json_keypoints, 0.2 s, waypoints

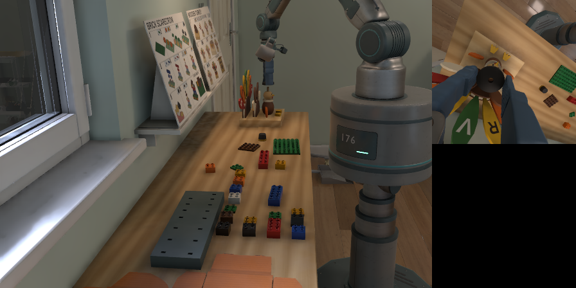R -63 -566 179, 7 8 -99, 62 77 11, 51. Base. Camera 1433 776 569, -63 -71 -31, -74 67 -4
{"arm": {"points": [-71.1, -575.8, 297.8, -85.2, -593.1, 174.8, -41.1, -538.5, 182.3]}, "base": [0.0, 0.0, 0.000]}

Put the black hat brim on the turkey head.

{"arm": {"points": [-70.4, -577.1, 296.5, -82.9, -591.2, 173.6, -41.5, -540.8, 181.1]}, "base": [0.1, 0.1, 0.000]}
